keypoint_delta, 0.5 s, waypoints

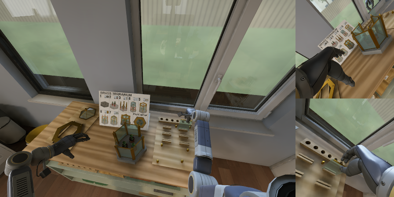R 290 646 513, 2 99 12, 16 -12 98, 15, tips 15 31 124, 24 61 126, 6 62 126, -10 40 66, -22 39 60. L -389 628 294, 19 94 28, -54 34 -77, 96, tips 15 12 123, 21 -106 124, 4 -106 125, -13 -107 122, -28 -104 102. Base. Camera 802, 0 65 76, 100 0 0

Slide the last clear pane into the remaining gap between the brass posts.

R500527499503499515498503485t499507500i500489499m500489499r500500500l500500500 L500500500500500500500500500
